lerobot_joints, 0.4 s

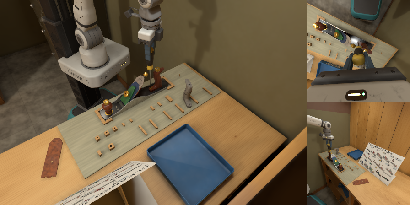R joints 7 6 102 0 73 -19, 497 -53 1033, -1 0 -100, -21 98 0, 31. Torso joints 367. Camera 893 -594 1510, -38 54 -75, 81 58 1
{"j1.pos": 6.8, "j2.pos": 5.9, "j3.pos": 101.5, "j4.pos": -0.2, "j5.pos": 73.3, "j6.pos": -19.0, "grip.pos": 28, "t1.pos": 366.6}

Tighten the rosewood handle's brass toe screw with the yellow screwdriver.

{"j1.pos": 6.6, "j2.pos": 6.3, "j3.pos": 101.1, "j4.pos": -0.1, "j5.pos": 72.7, "j6.pos": -18.9, "grip.pos": 20, "t1.pos": 366.5}
